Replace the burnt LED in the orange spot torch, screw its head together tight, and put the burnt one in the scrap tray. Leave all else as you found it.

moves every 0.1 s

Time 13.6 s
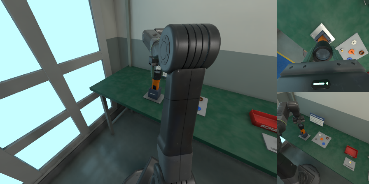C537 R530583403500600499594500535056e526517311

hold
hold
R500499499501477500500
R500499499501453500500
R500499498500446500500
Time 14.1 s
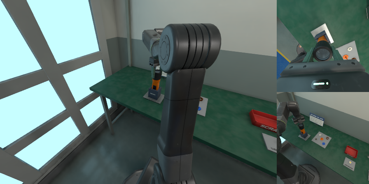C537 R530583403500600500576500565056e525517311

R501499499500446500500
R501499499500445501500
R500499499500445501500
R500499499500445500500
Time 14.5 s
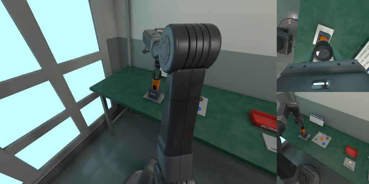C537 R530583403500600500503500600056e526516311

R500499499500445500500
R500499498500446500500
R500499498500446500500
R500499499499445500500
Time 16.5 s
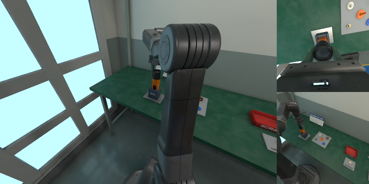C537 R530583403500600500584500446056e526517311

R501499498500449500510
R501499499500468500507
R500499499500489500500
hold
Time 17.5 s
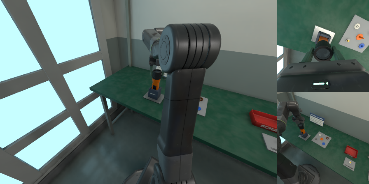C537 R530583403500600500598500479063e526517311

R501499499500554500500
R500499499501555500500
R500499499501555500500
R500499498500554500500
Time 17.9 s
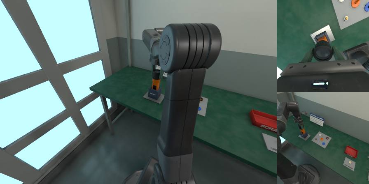C537 R530583403500600500550500413063e526516311

R501499499500554500500
R501499499500555500500
R500499499500555500500
R500500499500555500500
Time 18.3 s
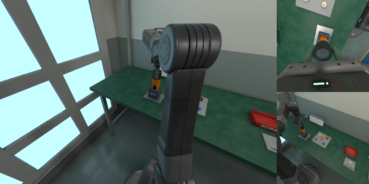C537 R530583403500600500469500405063e526516311

R500500499500555500500
R501499499500554500500
R501499499500554500500
R501499499500555500500
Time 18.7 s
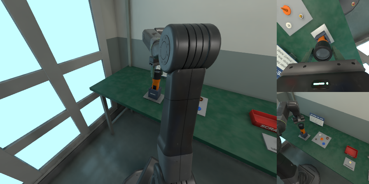C537 R530583403500600500409500459063e526517311

R500499499500555500500
R500500499501555500500
R500500499501554500500
R500499498500554500500
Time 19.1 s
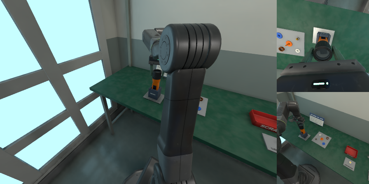C537 R530583403500600500408500540063e526516311

R501499499500555501500
R501499499500555500500
R501499499500555500500
R500499499500554500500
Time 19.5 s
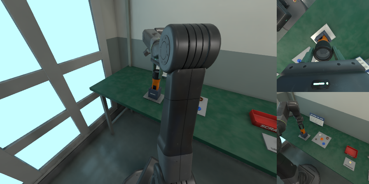C537 R530583403500600500469500595063e526517311

R500499499500554500500
R500500499501555500500
R500500499501555500500
R501499499500554500500
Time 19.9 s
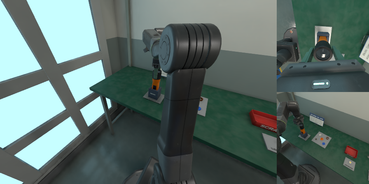C537 R530583403500600500549500587063e526516311

R501499499500554500500
R500499499500551500500
R500499498500532500500
R500499499500511500500
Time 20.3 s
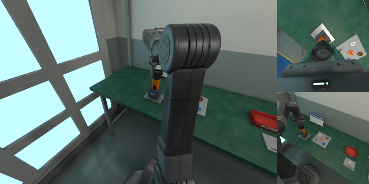C537 R530583403500600500593500536063e526517311

hold
R501500499500500500482
hold
hold
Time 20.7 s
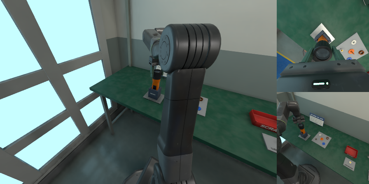C537 R530583403500600500594500535055e526517311

R500499499
hold
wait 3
R500499499501476500500
R500499499501453500500
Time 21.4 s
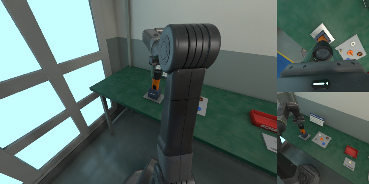C537 R530583403500600500588500548056e526517311

R500499499500446500500
R501499499500446501500
R501499499500446501500
R500499498500445500500
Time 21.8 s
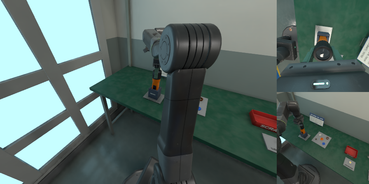C537 R530583403500600500524500597056e526516311

R500499498500445500500
R500499499499445500500
R500499499499446500500
R500499498500446500500
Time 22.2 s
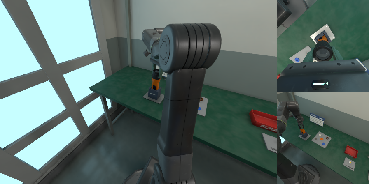C537 R530583403500600500444500583056e526516311

R501499498500445500500
R501499498499445500500
R501499499499445500500
R501499498500445500500
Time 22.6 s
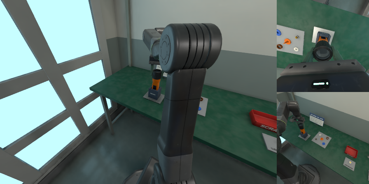C537 R530583403500600500401499514056e526516311

R500499498500446499500
R500499499500446499500
R501499499499445499500
R501499499500445500500
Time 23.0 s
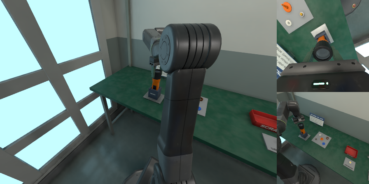C537 R530583403500600500423500436056e526517311

R501499498500445500500
R501499499500445499500
R501499499500445499500
R501499499500446500500
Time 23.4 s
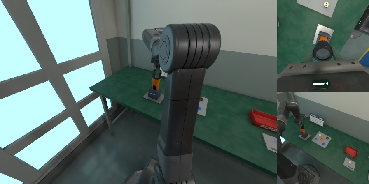C537 R530583403500600500496500400056e526517311

R501499499501446500500
R501499499501445500500
R501499499501445500500
R500499499501445500500
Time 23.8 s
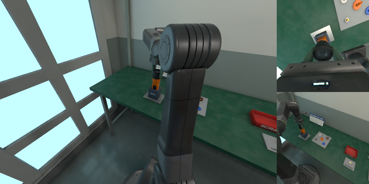C537 R530582403500600500572500430056e526517311

R500499499501445500500
R500499499500449500510
R500499499500469500507
hold
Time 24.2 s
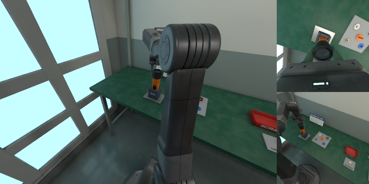C537 R530582403500600500600500491056e526517311

R501499499501498500500
hold
hold
hold
hold
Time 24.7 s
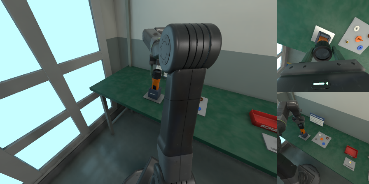C537 R530582403500600500600500493063e526516311

R500499499500523500500
R500499499500546500500
R500499499500553500500
R500499499500553501500
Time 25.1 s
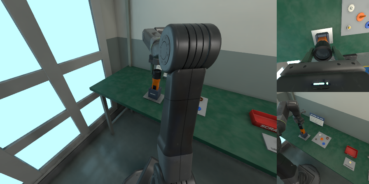C537 R530582403500600500575500434063e526516311

R500500499500553501500
R501500499500553500500
R501499499500553500500
R500499499500553500500
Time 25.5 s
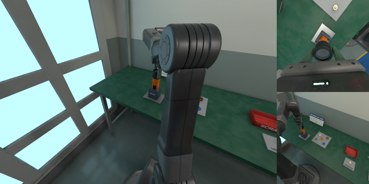C537 R530582403500600500504500400063e526516311

R500499499500554500500
R500499499500554500500
R501499499500553500500
R501499499500553500500
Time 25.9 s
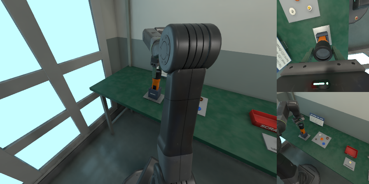C537 R530582403500600500430500429063e526516311

R500500499500553500500
R500500499500549500500
R500499499500531500500
hold
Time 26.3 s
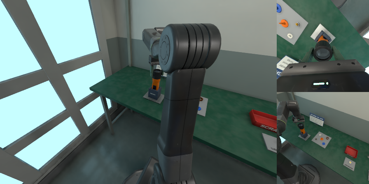C537 R530582403500600500402500479063e526517311

hold
R501500498500500500482
hold
hold
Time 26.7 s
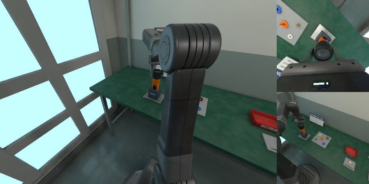C537 R530582403500600500402500479063e526516311

R500499499
hold
hold
R500499499500496501500
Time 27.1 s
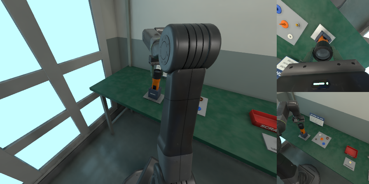C537 R530582403500600500402500478056e526516311

R500498499500477501500
R500498499500457500500
R500498499500449500500
R501498499500447500500
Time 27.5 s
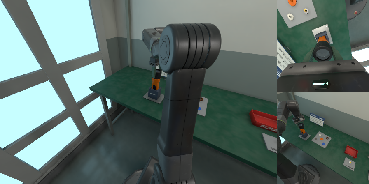C537 R530582403500600500434500425056e526516311

R501498499500447500500
R501498498500447500500
R500498498500447500500
R500498498500446500500
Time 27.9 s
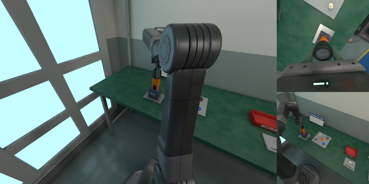C537 R530582403500600500510500400056e526516311

R500498499499446500500
R500498499499447500500
R500499498500447500500
R501499498500447500500
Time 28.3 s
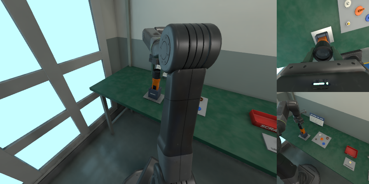C537 R530582403500600500579500439056e526516311

R501499498500447500500
R500498499500450500500
R500494499500469500500
R501488499
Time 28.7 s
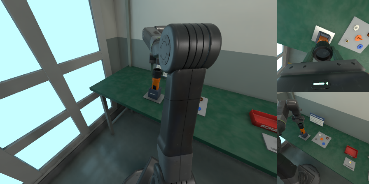C537 R530580403500600500600500492056e526516311

R501481499
R500477499500500500500
R500480499
R500485499
